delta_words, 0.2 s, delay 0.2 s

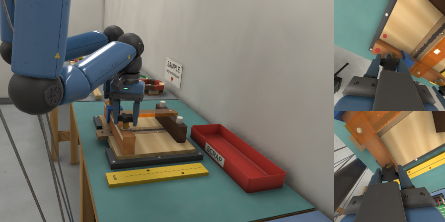R -93 333 824, 0 100 0, 100 0 -3, 47. L -175 332 1040, 0 100 0, 65 0 -76, 47. Base. Camera 1326, 3 33 94, 100 -10 0

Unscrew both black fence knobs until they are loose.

R up 1 away 1 ccw 51 close 14 L right 1 up 1 away 1 ccw 51 close 14 B500500500
